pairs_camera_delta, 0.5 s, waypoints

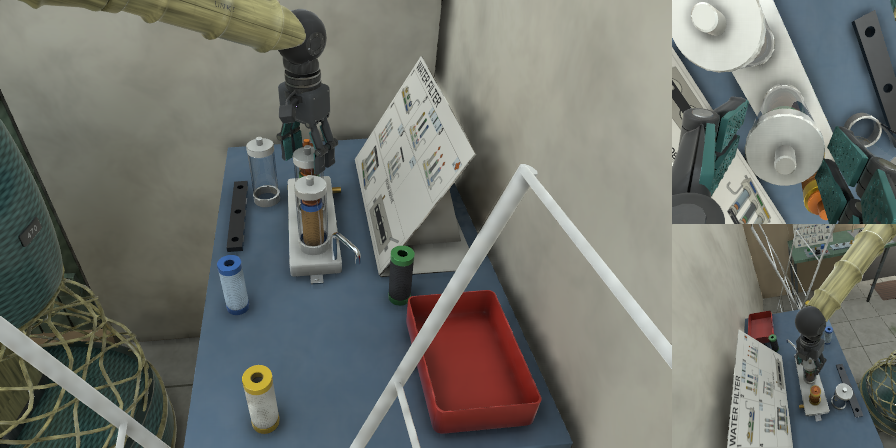R -54 -133 1024, 2 77 64, -78 -38 49, 70. Camera 721, -3 -78 -63

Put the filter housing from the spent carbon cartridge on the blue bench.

position x=+0 y=-1 z=+0 rotation rx=-0.7 ry=-18.9 rz=-15.7 grip=-27
